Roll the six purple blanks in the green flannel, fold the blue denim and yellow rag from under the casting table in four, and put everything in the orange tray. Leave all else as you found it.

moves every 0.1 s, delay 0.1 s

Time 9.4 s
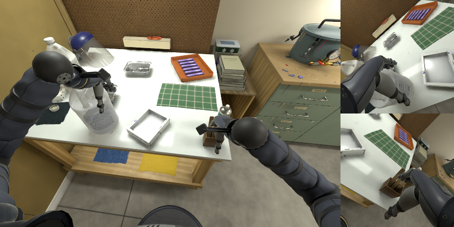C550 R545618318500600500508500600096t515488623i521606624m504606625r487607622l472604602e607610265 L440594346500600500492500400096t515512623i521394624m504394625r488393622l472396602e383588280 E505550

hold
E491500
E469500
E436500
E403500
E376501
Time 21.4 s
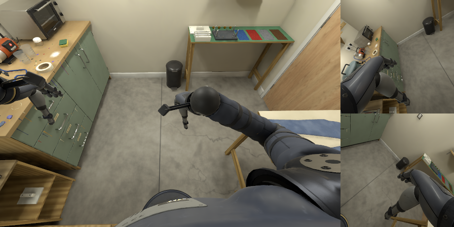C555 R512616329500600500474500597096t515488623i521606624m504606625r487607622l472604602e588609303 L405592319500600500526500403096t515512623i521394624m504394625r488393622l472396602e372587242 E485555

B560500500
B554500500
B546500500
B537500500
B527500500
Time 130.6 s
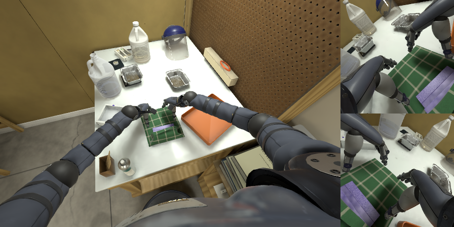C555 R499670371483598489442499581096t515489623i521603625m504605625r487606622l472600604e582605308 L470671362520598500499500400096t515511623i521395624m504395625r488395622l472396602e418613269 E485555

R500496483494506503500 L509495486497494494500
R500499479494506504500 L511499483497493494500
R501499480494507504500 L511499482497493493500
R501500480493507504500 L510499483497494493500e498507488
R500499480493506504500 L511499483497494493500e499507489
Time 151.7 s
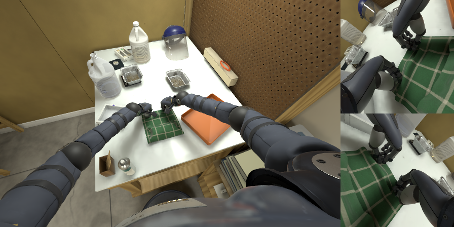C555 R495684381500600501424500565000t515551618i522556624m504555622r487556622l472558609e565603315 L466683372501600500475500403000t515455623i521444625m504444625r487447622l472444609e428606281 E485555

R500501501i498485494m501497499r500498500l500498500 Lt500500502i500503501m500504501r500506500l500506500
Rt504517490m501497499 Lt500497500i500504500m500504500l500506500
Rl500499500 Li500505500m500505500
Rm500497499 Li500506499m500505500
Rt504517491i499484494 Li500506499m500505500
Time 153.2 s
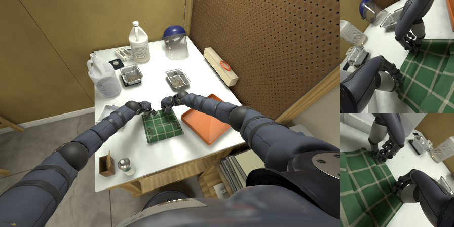C555 R495683381500600501424500565000t515554619i524552624m504554623r487553622l472554609e565603314 L466680372500600500475500403006t515464625i522442626m504444625r487444622l472441609e426606281 E485555

L499498498501498500500t500502500i499499499m500498500r500497500l500498500
Rl501499500 L499498498501498500500t500508500i499493500m500491500r500491500l500492500
L499498498t500502500i500499500m500498500r500498500l500497500
L499499498500498500500t500507500i500493500m500492500r500492500l500492500
L500501497t500501500i500499500m500499500r500499500l500498500
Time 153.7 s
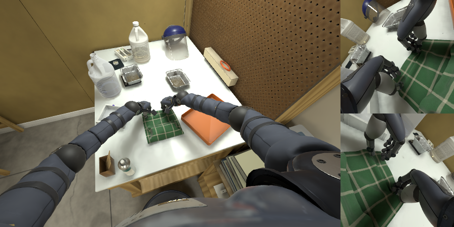C555 R495684381500600501424500565000t515554619i524551624m504554623r487552622l473553609e565603314 L466679371500600501479501402019t515470624i521436625m504436625r487436622l472434609e424607279 E485555

L501502497500499500500t500507500i500494500m500494500r500494500l500493500
L500502498500499500500t500501500i500499500m500499500r500499500l500499500
L500502499500498500500t500506500i500494500m500494500r500494500l500494500
L500502499500498500500
L500501499
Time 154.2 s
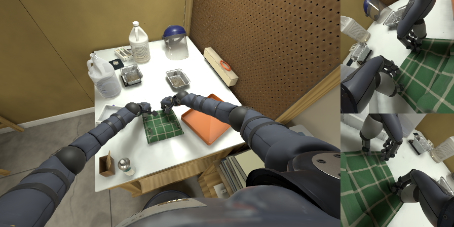C555 R495684381500600501424500565000t515554619i524551624m504554623r487552622l473553609e565603314 L466680370500600501482501402032t515477624i521429626m504429625r487429622l472427610e424608278 E485555

hold
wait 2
L500503500
L500506501
L500509501
L500509502
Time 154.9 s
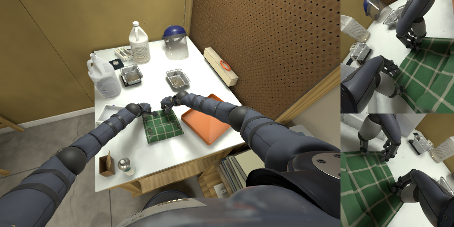C555 R495684381500600501424500565000t515554619i524551624m504554623r487552622l473553609e565603314 L466681370500600501482501402035t515478624i521428626m504428625r487427622l472426610e426608278 E485555

L500509502
L500508502
L499509500
L498508500t501499500
L498506500t502498500
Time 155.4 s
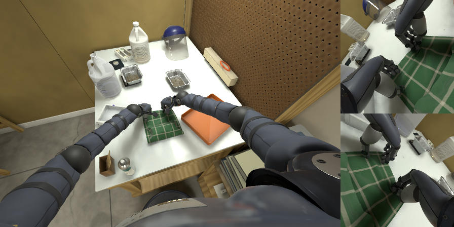C555 R495684382500600501424500565000t515554619i524551624m504554623r487552622l473553609e565604315 L466683371500600501482501402037t514480624i521428625m504428625r487427622l472425610e428608280 E485555

Li500499500
L498505499
Lt502497500
hold
hold
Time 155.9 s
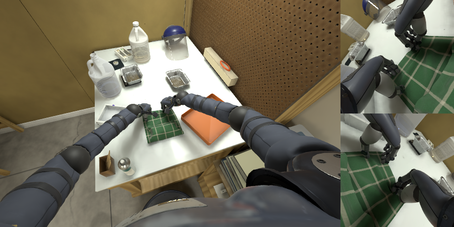C555 R495684381500600501424500565000t515554619i524551624m504554623r487552622l473553609e565603315 L466683371500600501481501402036t515479624i521428625m504428625r487427622l472426610e427608279 E485555

hold
Lt502497500i500501500m500501500r500503500l500501500
Lt501491499i500504499m500502500r500506500l500506500
L500504499t502478495i500511498m500505499
Lt503467489i499517495m500509497
L501504498t503470488i499517495m500510497r500503500l500503500
L501503498t502481492i500513496m500508498r500504500l500504500
Ri496488494 L501503498t502490496m500505500r500505500l500505500
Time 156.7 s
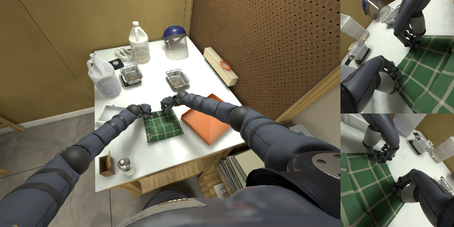C555 R495684381500600501424500565000t515554619i524551624m504554623r487552622l473553609e565603314 L466684370500600501482501402000t516453617i520441622m504438622r487434622l472432610e427609278 E485555

Rt500486506i497504502m500503502r500499500 L501503498t502489496i500511497m500504500r500505500l500505500
R500500501t500490506i497499502m500499502r500495500l500496500 L500500501t501488495i499512497m500504500r500505500l500505500
Li499513496m500504499
R500502501t501495504i499494499m500497501 Lt502486494i499515496m500504500r500504499l500504500
Rt502497502i499493498m500495500 Lt502485493i499515495l500503500
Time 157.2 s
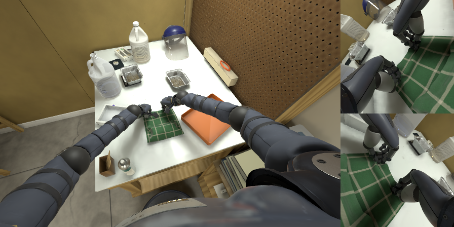C555 R495683381500600501424500565000t513550622i522553627m504553626r487548622l473550609e565603315 L466684370500600501482501402000t516452618i521441624m504444622r487441622l472439610e427608279 E485555

Rm500494500 Li499516495m501503500r500503500l500503500
Rt502502499i498490496m500495498 Lt501489495i500513496r500503500l500503500
Rt504516493i498484493m501493496 Lt501494498i500511497m500501500r500503500
Rt505528486i497478490m501490494 Lt500499500i500508498m500500501l500502500
Rt506531484i496478489m501489494 Lt499502502i499506499m500499501
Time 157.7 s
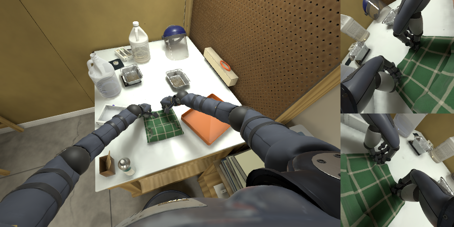C555 R495683381500600501424500565000t514552622i524549625m504551626r487547622l473549609e565603315 L466683370501600501482502402000t517454620i521442625m504445623r487446621l472444610e427608279 E485555

R501502500t505529484i494481490 L500503499t499504502i500504499r500501500l500502500
Ri496480490 Lr500501500
R501501500t506526485i497482491 Lt500499500i500504499r500502500
R501498500t505515492i497488494m503494496r500503500l499503500 L499502499t501493498i499506498m500502500r500501500
R501495500t503498500i499496498m502498499r500504500l500504500 Lt501490496i499507497m500503499
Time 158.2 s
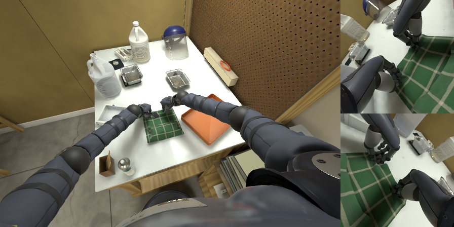C555 R495683381500600501424500565000t513555621i522549625m502550625r488547622l473550609e565603314 L466683370501600502482502402000t515458622i521445625m505445624r487448621l472446610e427608278 E485555

R500493501t502481503i499509501m502509501r500512500l500511500 Lt501490496
R499492501t502486503i500503500m501502499r500505500l500504500 L499501499t502489496i500508497r500501500l500501500
R499493500t502481503i499511501m501508500r500510500l500506500
R500492500t502484504i500507501m501504500r500502500 L500500500
R501490502500501500500t502478504i500513501m501509500r500509500l500509500 L500496499
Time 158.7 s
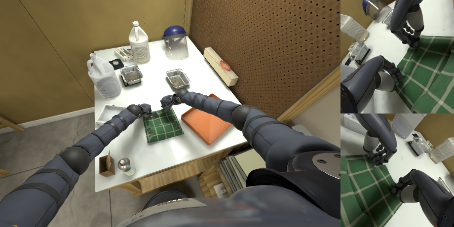C555 R495679381500600501424500565000t513552619i522551624m504554624r487559622l472559609e568602315 L466683370500600501482501402000t515456622i522444625m505446624r487449621l472447610e427608278 E485555

R502488503500503500500t501481505i500510503m500507502r500502500l500504500 L501493498
R502487503500503500500t501474505i501516503m500513502r500508500l500508500 L501491498m500502500
R502487502499503500500t500490501i500506501m500505501r500503500l500503500 L501491497
R502486502499503500500t500490500i500508500m500508500r500507500l500508500 L501491498499500500500
R501487502500503500500t500497500i499503500m500503500r500503500l500503500 L501492498i499509497
